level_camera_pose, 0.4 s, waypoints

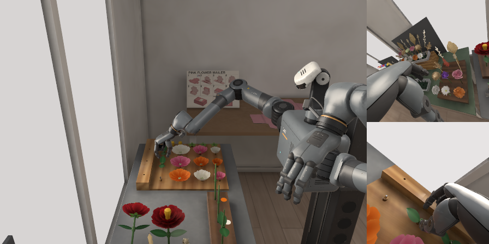R -109 817 1356, 1 100 0, -100 1 0, 15, tips 16 25 124, 25 68 125, 6 44 74, -13 40 67. L 273 438 599, -1 100 0, 80 1 60, 96, tips 17 13 122, 29 -106 123, 6 -107 125, -18 -107 121. Base. Camera 910, 0 42 91, 100 1 0
R473704589501600500400501500015t500500500i500500500m500500500r500500500 L568610400499600500580501560096t500500500i500500500m500500500r500500500 B500500500

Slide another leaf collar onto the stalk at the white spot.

R471706594500600500400500500014
